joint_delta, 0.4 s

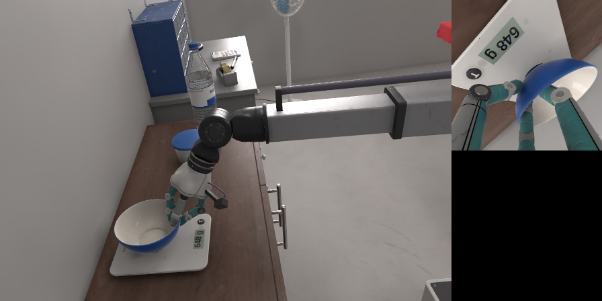R joints -86 220 220 13 -59 -25, 81 1005 863, -15 52 -84, -25 80 54, 1, tips 0 -15 145, 5 1 145, -6 3 146. Torso joints 590. Camera -517 821 1419, 84 6 -54, -2 -99 -13

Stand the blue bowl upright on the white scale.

R501499499505507497504t500497500i502501500m497501499
